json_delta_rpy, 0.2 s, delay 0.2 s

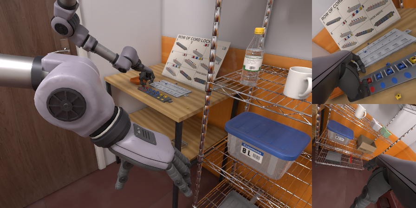R 167 -270 969, 0 0 -100, 100 0 0, 96, tips 15 -12 123, 26 105 124, 5 106 125, -16 106 122, -40 102 103. L 266 548 838, 3 2 -100, -78 -62 -4, 7, tips 16 -30 108, 22 -62 109, 5 -44 74, -11 -40 66, -27 -38 60. Base. Camera 131 -546 1273, 15 88 -45, 98 -17 -1

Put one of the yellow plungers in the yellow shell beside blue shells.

{"left": {"position": {"x": 0.0, "y": -0.1, "z": 6.4}, "grip": 0.07}}
